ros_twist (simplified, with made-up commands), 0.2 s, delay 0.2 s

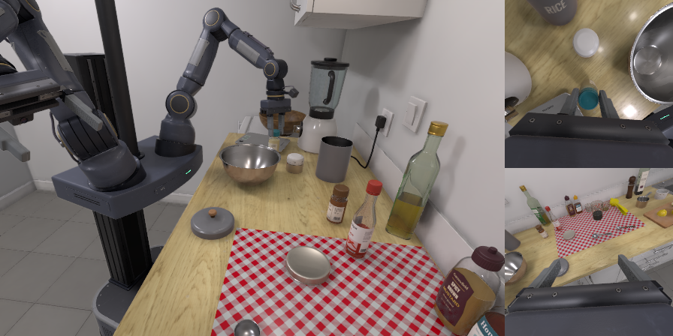R 295 -401 281, 83 7 -55, 2 -100 -9, 110. L 442 262 120, 13 -9 -99, -53 -85 1, 38. Camera 719 -640 430, -34 83 -44, 92 40 5

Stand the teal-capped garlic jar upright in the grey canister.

right_twist: {linear: {x: -0.002, y: 0.000, z: 0.000}, angular: {x: 0.00, y: 0.00, z: 0.00}}
right_gripper: {position: 0.110}
left_twist: {linear: {x: 0.107, y: -0.007, z: 0.200}, angular: {x: 0.10, y: -0.38, z: -0.10}}
left_gripper: {position: 0.000}
